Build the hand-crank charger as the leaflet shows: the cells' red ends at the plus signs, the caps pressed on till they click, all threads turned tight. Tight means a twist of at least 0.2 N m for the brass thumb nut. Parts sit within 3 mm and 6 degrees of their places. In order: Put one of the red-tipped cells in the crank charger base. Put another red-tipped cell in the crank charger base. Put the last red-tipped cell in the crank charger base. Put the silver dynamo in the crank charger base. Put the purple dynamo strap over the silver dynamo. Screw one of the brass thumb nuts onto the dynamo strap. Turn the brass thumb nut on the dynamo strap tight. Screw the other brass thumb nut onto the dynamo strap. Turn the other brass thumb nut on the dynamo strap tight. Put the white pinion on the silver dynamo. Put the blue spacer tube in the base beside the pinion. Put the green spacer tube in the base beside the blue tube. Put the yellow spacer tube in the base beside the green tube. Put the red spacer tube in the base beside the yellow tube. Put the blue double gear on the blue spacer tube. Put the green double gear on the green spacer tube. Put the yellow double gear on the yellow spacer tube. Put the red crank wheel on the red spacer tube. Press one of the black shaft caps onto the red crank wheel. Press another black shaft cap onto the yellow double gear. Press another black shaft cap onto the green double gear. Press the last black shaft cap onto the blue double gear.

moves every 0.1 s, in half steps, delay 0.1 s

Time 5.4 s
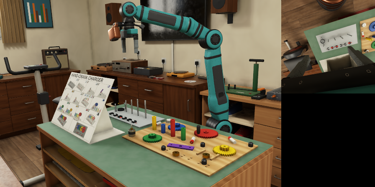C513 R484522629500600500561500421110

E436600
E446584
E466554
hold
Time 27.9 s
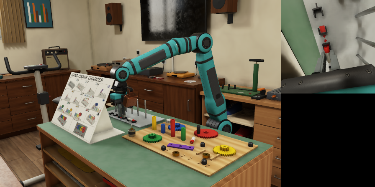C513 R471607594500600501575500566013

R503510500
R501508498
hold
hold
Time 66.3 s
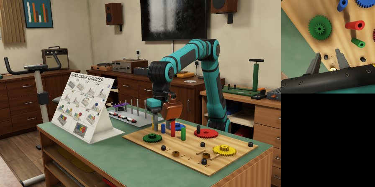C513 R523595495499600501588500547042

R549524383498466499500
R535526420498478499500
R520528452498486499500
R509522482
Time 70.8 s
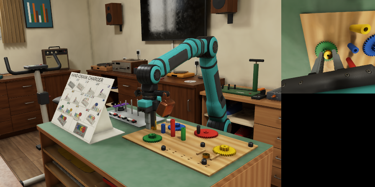C513 R507597527500600499559500581024

R426488660502478499500
R424488660502478499500
R423488660502478499500
R425488660501478502500
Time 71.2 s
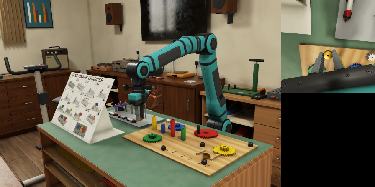C513 R494596553501600499548500588024

R426486661501476502500
R426486660501476502500
R425486661503476501500
R424488660503478501500
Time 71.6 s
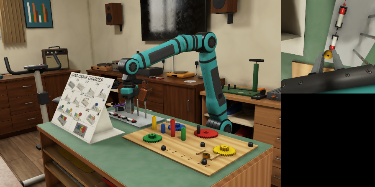C513 R482594579501600499536501593024

R424488660503478501500
R426486659500478500500
R426486659500478500500
R428486654502478501500
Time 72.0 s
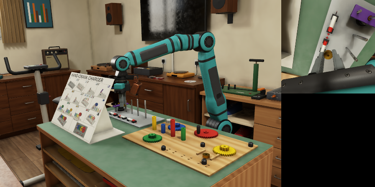C513 R470592604501600499523501597024

R433488642502480501500
R443492620502482502500
R460504584
R475516552502492500500
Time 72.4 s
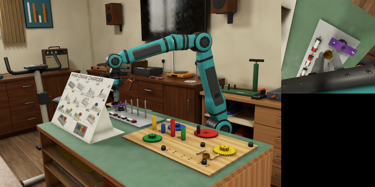C513 R460591625501600499513501599024

R489516524
hold
hold
hold
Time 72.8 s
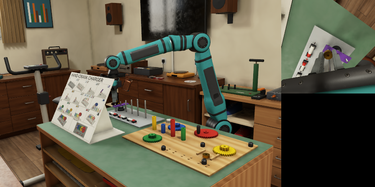C513 R458594628501600500511500599024

hold
hold
hold
R504498498
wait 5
R502498500500500502500
R502502498
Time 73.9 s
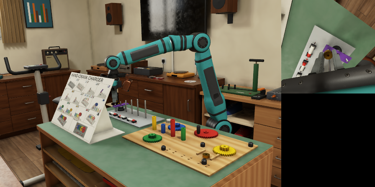C513 R458594628501600500511500599024

R502506498
R502508500
R502510500
R502508500
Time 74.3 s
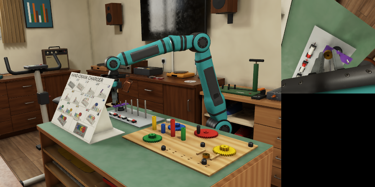C513 R458596628500600500511500599024

R502508500
R502508500
R504510500
R504508500
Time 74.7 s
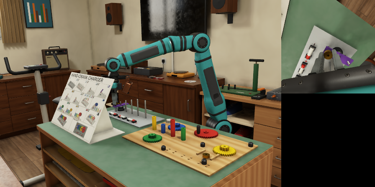C513 R458598628500600500511500599024

hold
hold
hold
R502498500500544500500
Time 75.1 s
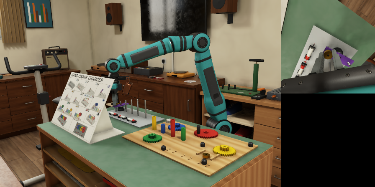C513 R458598628500600500511500599023

R502498500500590500500
R502498500500628500500
R502498499501640502500
R502498499501642502500
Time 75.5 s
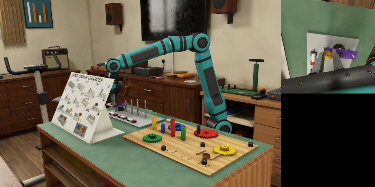C513 R458598628500600500564500577023

R502498499500642500500
R501498498500642500500
R501498498499642502500
R501498498499642502500
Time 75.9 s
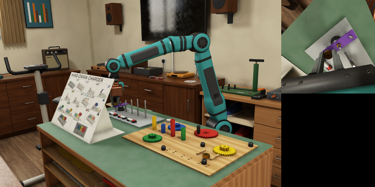C513 R459598628501600500600499507023

R500498498500642502500
R500498498500642502500
R501498497501644502500
R501498497501644502500
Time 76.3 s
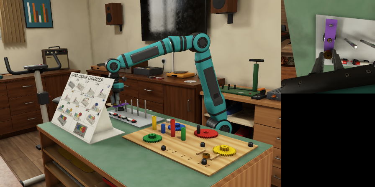C513 R459598628501600500574500433023

R500498497501644501500
R500498500502642501500
R500498500502642501500
R500498500500642502500
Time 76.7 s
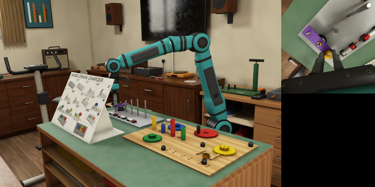C513 R459598628501600500502500400023

R500498500500642502500
R500498500502642502500
R500498500502642499500
R500498500500644500500
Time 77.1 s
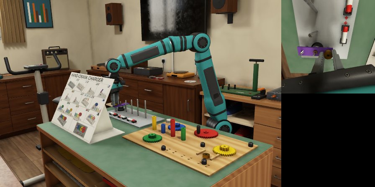C513 R459598628500600500429500429023

R500498500500644500500
R500498500502644501500
R500498500502642501500
R500498500500642500500
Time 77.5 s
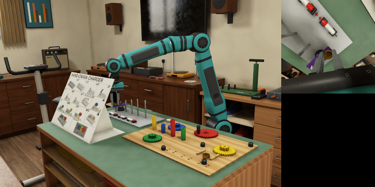C513 R459599628500600500400500503023

R500498500500642500500
R500498500500642500500
R502498499500610500500
R503498500500566500500
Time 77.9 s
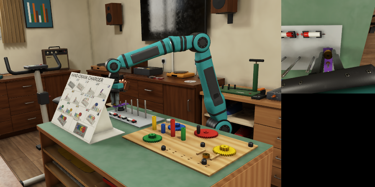C513 R458599628500600500431500572023

R503498500500528500500
hold
hold
hold
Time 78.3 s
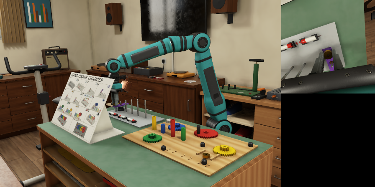C513 R458599628500600500440500580023

R502498501500500500510
hold
hold
hold
R503498500500486500500
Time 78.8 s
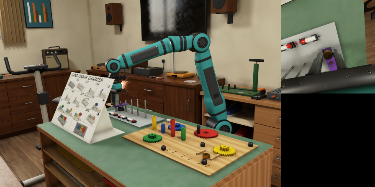C513 R458599628500600500440500580033

R503498500500446500500
R503498500500404500500
R503496500500372500500
R502496499500362500500
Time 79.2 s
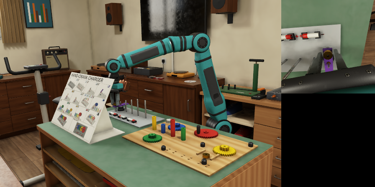C513 R458599628500600500413500549033

R502496499500358500500
R502498499500358500500
R502496500500356502500
R502496500500356502500
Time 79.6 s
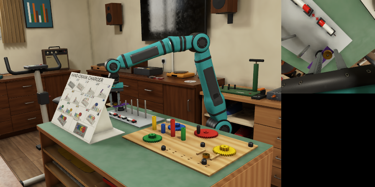C513 R458599628501600500404501471033

R502496499499358502500
R503498499500358500500
R503498500500358500500
R503498500500358500500
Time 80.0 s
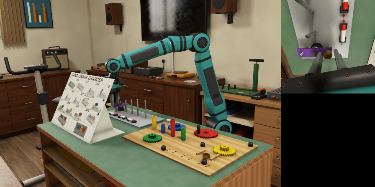C513 R458599628500600500455500411033

R503496501500358500500
R504496499498358501500
R504496500498356500500
R502498500498356500500
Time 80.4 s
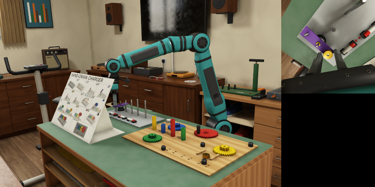C513 R458599628500600500534500406033

R502498501500356500500
R503498499500358500500
R503496500500358500500
R503496500500358500500
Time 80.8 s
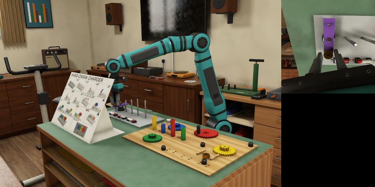C513 R458599628500600500592500460033

R502496499500358500500
R502498500500358500500
R502498500500358500500
R502498500500358500500
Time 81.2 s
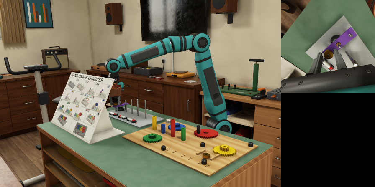C513 R458599628500600500592500539033

R503496499500358500500
R503496499500356500500
R503496500500362500467
R503498501500398500500
